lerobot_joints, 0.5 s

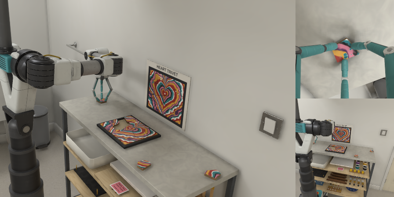R joints 85 1 -95 76 85 -83 -38, 596 144 21, 0 0 -100, -40 92 0, 35, tips 0 -25 199, 20 11 199, -22 13 199. Torso joints 389. Base. Camera -524 -1295 792, 68 63 -38, 70 -71 6
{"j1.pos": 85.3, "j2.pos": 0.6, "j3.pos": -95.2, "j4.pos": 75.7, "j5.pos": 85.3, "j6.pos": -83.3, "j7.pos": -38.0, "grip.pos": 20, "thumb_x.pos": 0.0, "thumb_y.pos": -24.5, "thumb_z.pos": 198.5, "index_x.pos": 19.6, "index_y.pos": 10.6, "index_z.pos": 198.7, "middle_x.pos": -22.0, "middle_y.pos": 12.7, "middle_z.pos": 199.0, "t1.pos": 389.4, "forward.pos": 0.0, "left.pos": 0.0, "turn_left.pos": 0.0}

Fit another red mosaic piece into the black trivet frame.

{"j1.pos": 85.9, "j2.pos": 0.8, "j3.pos": -94.7, "j4.pos": 76.2, "j5.pos": 85.7, "j6.pos": -84.0, "j7.pos": -37.8, "grip.pos": 12, "thumb_x.pos": 0.0, "thumb_y.pos": -19.0, "thumb_z.pos": 196.8, "index_x.pos": 11.1, "index_y.pos": 6.2, "index_z.pos": 195.8, "middle_x.pos": -12.5, "middle_y.pos": 7.2, "middle_z.pos": 196.1, "t1.pos": 389.3, "forward.pos": 0.0, "left.pos": -0.1, "turn_left.pos": 0.0}
